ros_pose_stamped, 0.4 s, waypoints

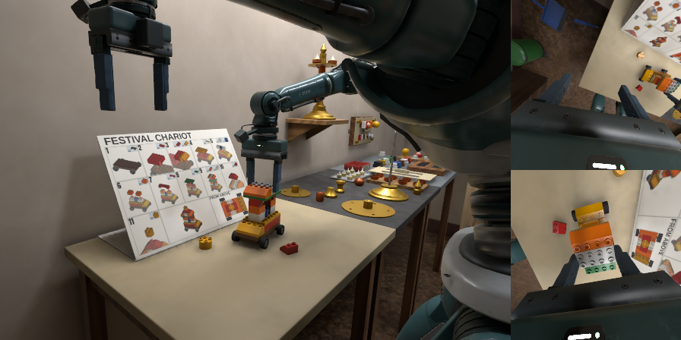R 453 -28 140, -1 1 -100, 98 19 -1, 62. L 423 332 344, 1 0 -100, 19 -98 0, 88. Base. Camera -24 586 346, 62 -76 -21, -77 -64 3
right_pose: {position: {x: 0.4535, y: -0.0284, z: 0.1403}, orientation: {x: -0.638, y: -0.770, z: 0.000, w: 0.008}}
right_gripper: {position: 0.0623}
left_pose: {position: {x: 0.4232, y: 0.3321, z: 0.3439}, orientation: {x: -0.995, y: -0.097, z: -0.004, w: 0.000}}
left_gripper: {position: 0.0884}
base: {forward: 0.0000, left: 0.0000, turn_left: 0.000}

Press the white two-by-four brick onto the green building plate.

right_pose: {position: {x: 0.4535, y: -0.0290, z: 0.1393}, orientation: {x: -0.639, y: -0.769, z: 0.003, w: 0.007}}
right_gripper: {position: 0.0753}
left_pose: {position: {x: 0.4231, y: 0.3321, z: 0.3442}, orientation: {x: -0.995, y: -0.097, z: -0.005, w: -0.001}}
base: {forward: 0.0001, left: 0.0000, turn_left: 0.000}
